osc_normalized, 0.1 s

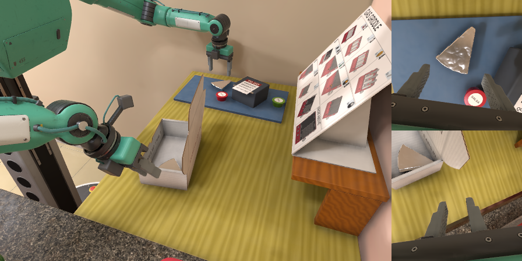R 563 -238 188, 44 36 -82, 90 -25 37, 30. L 581 501 106, 4 12 -99, 95 -32 0, 84. Base. Camera 771 -601 617, -21 76 -61, 96 27 0

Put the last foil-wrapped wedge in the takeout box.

[0.000, 0.000, 0.000, 0.000, 0.000, 0.000, 0.45, 0.002, 0.010, -0.014, -0.001, 0.000, 0.013, -0.53, 0.000, 0.000, 0.000]
